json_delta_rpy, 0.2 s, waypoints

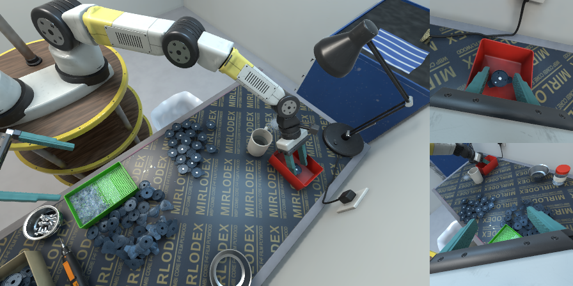R 495 -63 272, 45 64 -62, 78 -62 -8, 110. L 862 525 42, 63 -3 -77, -5 -100 0, 53. Camera 839 76 708, -34 36 -87, 67 74 5

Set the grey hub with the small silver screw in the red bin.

{"right": {"position": {"x": 0.0, "y": -0.2, "z": 0.0}, "rotation": {"roll": 0.0, "pitch": -0.1, "yaw": 0.0}}, "left": {"position": {"x": -8.1, "y": 0.9, "z": 34.5}}}
